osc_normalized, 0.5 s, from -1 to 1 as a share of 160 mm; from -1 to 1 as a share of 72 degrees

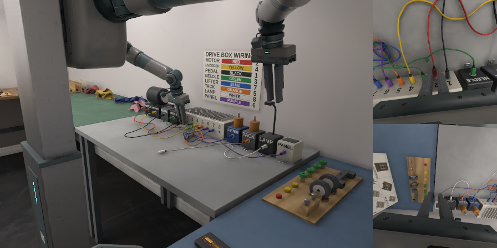R 450 -465 296, 23 -1 -97, 8 100 0, 22. L 614 176 46, 24 0 -97, 0 100 0, 13. Base. Camera -338 -924 460, 64 72 -28, 75 -66 0

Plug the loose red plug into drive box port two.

[0.000, 0.000, 0.000, 0.000, 0.000, 0.000, 0.66, 0.079, 0.001, 0.012, 0.000, 0.000, 0.000, 1.00, 0.000, 0.000, 0.000]
